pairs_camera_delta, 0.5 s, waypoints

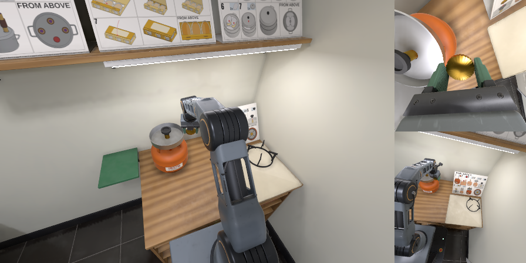R -36 -10 813, -1 60 80, 100 -1 1, 55. Base. Camera 842, 0 -75 -66

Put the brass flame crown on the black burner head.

position x=-115 y=-39 z=-7 rotation rx=+0.3 ry=-12.8 rz=-10.8 grip=-11 | base forward=+0 left=+0 turn_left=+0.0
